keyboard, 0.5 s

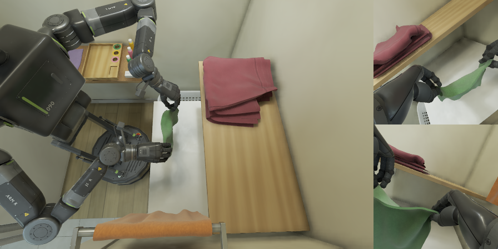R -61 713 197, 58 77 27, 82 -56 -15, 0, tips 16 39 126, 23 51 126, 4 49 126, -13 47 122, -28 49 109. L -55 682 369, -4 99 -15, -99 -2 13, 0, tips 15 -45 123, 26 -58 126, 5 -46 121, -10 -43 56, -22 -42 51. Base. Camera 987, 2 92 39, 100 -3 0

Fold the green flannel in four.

R> a4 r3 s1 k5 q4 l1 L> a3 f23 w6 k1 e2 l1
